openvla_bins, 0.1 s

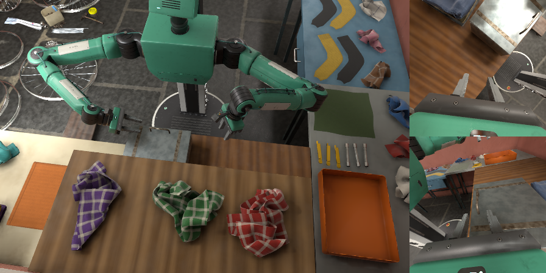R -303 -48 1305, 91 23 34, -5 89 -46, 43. L 80 -18 1155, -24 53 81, -35 -83 44, 44. Base. Camera 1277, -1 -47 -88

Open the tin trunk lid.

133 130 131 128 124 122 91 128 128 128 128 128 128 101 128 128 128
